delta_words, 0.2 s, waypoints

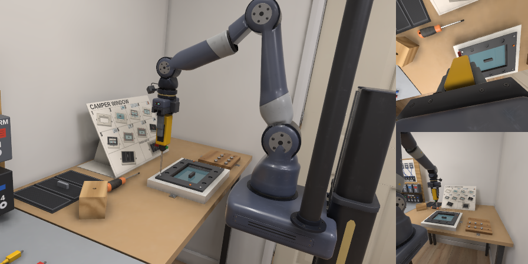R -92 270 991, 0 100 1, 39 0 92, 42. Base. Camera 481, 3 25 97, 99 -11 0

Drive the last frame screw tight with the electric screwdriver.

R up 1 away 1 close 10 B500500500
